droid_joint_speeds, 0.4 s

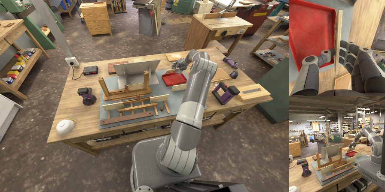R joints 35 65 9 54 7 49 -63, 822 -344 115, 49 12 -86, 86 5 50, 8, tips 0 -18 175, 30 14 177, 0 14 178, -30 14 177. Torso joints 866. Base. Head -11 53. Camera 13 142 847, 59 -11 -80, -19 -98 0

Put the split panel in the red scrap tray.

[0.01, 0.11, 0.03, 0.01, 0.04, -0.14, -0.01, 1.00, 0.000, 0.000, 0.000, 0.000, 0.000, 0.000, 0.000, 0.000, 0.000, 0.000, 0.000, 0.000, 0.000, 0.000, 0.000, 0.000, 0.00, 0.00]
